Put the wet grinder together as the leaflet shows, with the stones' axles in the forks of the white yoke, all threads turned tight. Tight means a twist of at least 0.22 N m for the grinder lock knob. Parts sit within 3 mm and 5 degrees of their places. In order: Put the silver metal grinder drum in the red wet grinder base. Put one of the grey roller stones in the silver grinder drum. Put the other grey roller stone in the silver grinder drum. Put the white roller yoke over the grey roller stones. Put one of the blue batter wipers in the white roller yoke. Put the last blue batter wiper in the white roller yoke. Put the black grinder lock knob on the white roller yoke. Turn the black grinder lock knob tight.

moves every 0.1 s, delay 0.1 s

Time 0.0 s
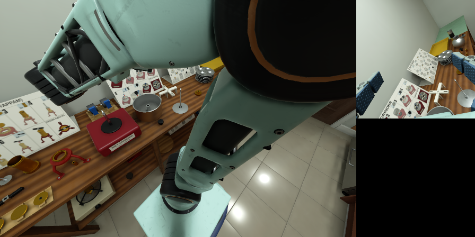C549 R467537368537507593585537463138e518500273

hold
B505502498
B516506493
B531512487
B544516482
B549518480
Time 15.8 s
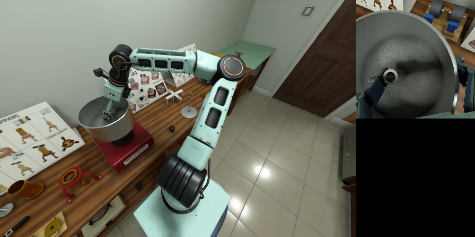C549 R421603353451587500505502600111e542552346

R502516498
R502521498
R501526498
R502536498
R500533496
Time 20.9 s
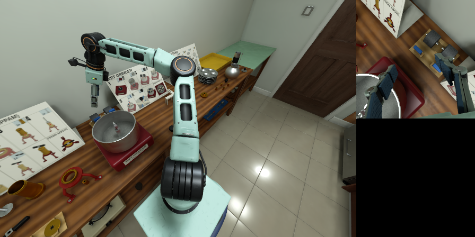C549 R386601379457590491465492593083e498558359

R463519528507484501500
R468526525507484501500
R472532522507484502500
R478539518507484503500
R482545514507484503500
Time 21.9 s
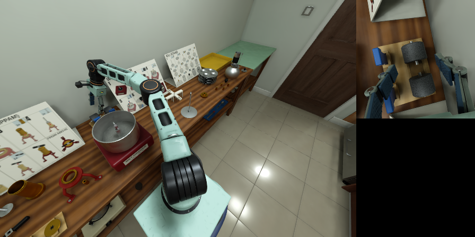C549 R366636393458590486426475562083e471581358

hold
hold
hold
R498508499
R494516498501500501500
R490525496
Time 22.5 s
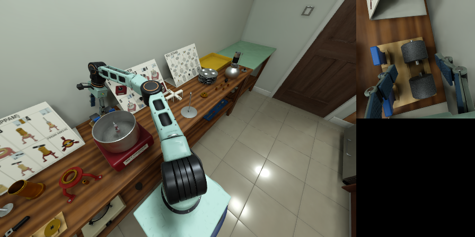C549 R366639393458590487426475562083e471583359

R488528496
R487527496
R488524496
R491518497
R494513498
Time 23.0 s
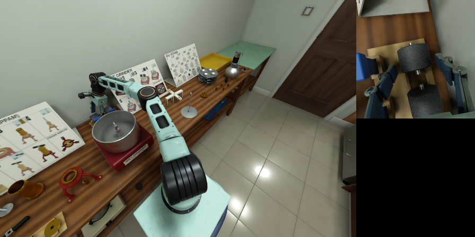C549 R360652391457590487426474562083e465589356

R497507499
R499502500
hold
hold
R500500500500500500473
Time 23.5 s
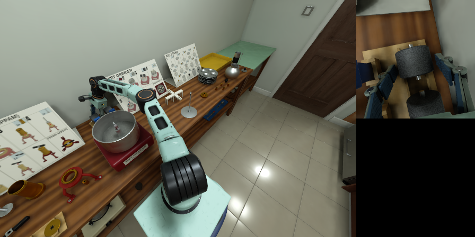C549 R359655391457589487426474562083e465590356

hold
hold
hold
hold
hold
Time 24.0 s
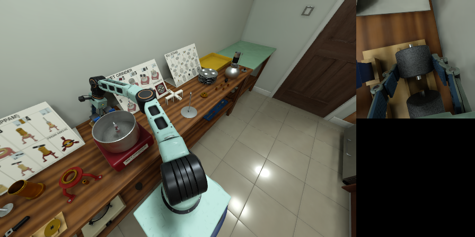C549 R359655391457590487426474562068e465590356

R500498500
R500489500
R500476500
R500459500
R500448500e499479497
R501443500
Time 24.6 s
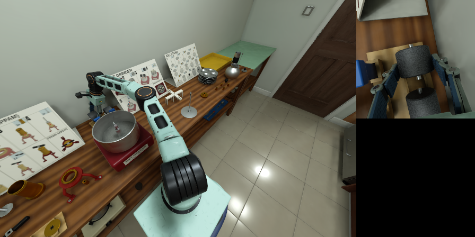C549 R359643391458590487426474562068e464583355

R501442499499501500500
R504442496
R507444492
R514446487
R519450481500501501500
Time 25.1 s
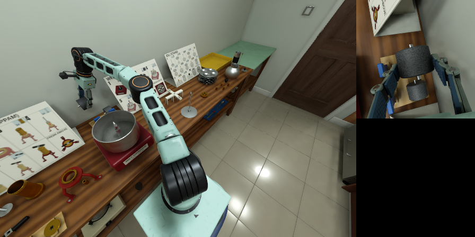C549 R361613389457590487427474563068e465568353

R527458475
R532466469
R537476464499500500500
R539485462
R540492461499500500500e548493505
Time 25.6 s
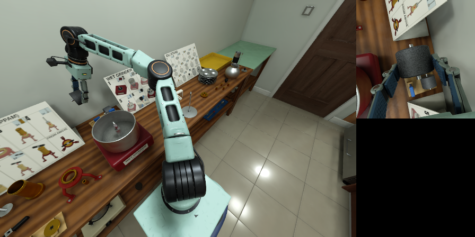C549 R377595373457589489428473564068e491557358

R541496460e547496503
R540498459498500499500
R540499460498501499500
R540500461
R540500460
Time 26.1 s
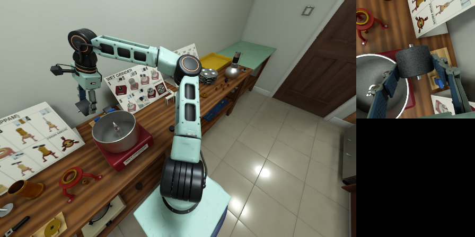C549 R398594351457590490429473565068e515554356

R538503462
R534507466499500500500e532505494
R522513478
R510517490
R502512498
